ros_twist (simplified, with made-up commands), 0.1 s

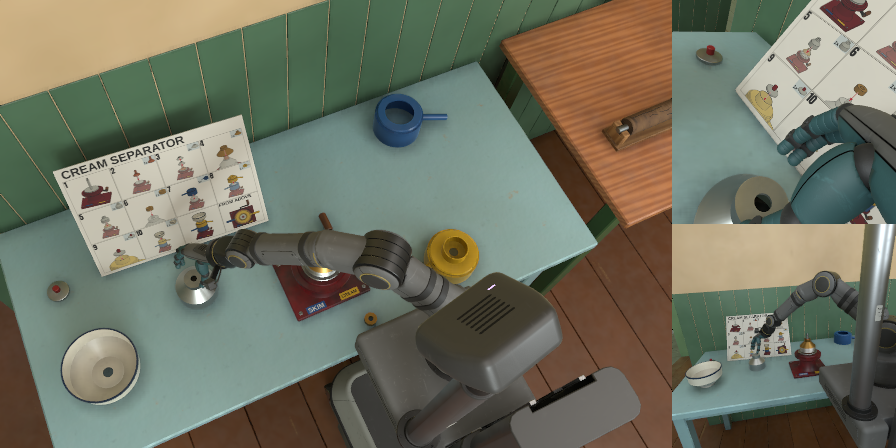R 453 460 829, -15 33 -93, 91 42 0, 58, tips 13 4 104, 17 75 105, 4 75 105. Base. Camera -134 460 2266, 36 -22 -91, -42 -91 5

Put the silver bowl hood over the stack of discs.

twist: {linear: {x: 0.000, y: 0.000, z: -0.091}, angular: {x: 0.05, y: -0.06, z: 0.00}}
gripper: {position: 0.054}
thumb: {thumb_x: 0.001, thumb_y: 0.032, thumb_z: 0.000}
index: {index_x: 0.000, index_y: -0.032, index_z: 0.000}
middle: {middle_x: 0.000, middle_y: -0.036, middle_z: 0.000}
cmd_vel: {linear: {x: 0.000, y: 0.000}, angular: {z: 0.00}}
